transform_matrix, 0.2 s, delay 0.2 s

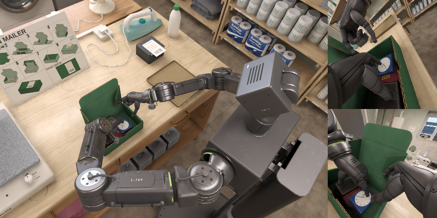R 533 63 967, 14 51 -85, 95 16 26, 41, tips 13 3 105, 12 77 104, 5 37 62, -8 33 56, -18 33 50. L 519 137 897, 2 -6 -100, -27 96 -7, 57, tips 13 9 103, 13 -86 105, 5 -37 62, -8 -34 55, -18 -33 50. Base. Camera 49 502 1945, 31 -47 -83, -76 -65 9
right matrix: -0.269 0.953 0.143 0.533 0.846 0.163 0.508 0.063 0.461 0.257 -0.850 0.967; gripper: 0.041; thumb: 0.013 0.003 0.105; index: 0.012 0.077 0.104; middle: 0.005 0.037 0.062; ring: -0.008 0.033 0.056; little: -0.018 0.033 0.050
left matrix: -0.963 -0.270 0.020 0.519 -0.271 0.960 -0.064 0.137 -0.002 -0.067 -0.998 0.897; gripper: 0.057; thumb: 0.013 0.009 0.103; index: 0.013 -0.086 0.105; middle: 0.005 -0.037 0.062; ring: -0.008 -0.034 0.055; little: -0.018 -0.033 0.050
base: 0.000 0.000 0.000

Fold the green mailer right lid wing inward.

right matrix: -0.293 0.927 0.234 0.468 0.857 0.146 0.494 0.059 0.424 0.345 -0.837 1.000; gripper: 0.025; thumb: 0.013 0.013 0.105; index: 0.013 0.063 0.106; middle: 0.005 0.037 0.063; little: -0.017 0.032 0.050
left matrix: -0.963 -0.270 0.017 0.518 -0.270 0.961 -0.060 0.138 -0.001 -0.062 -0.998 0.891; gripper: 0.042; thumb: 0.012 0.006 0.104; index: 0.014 -0.076 0.107; middle: 0.005 -0.037 0.063; little: -0.017 -0.033 0.050
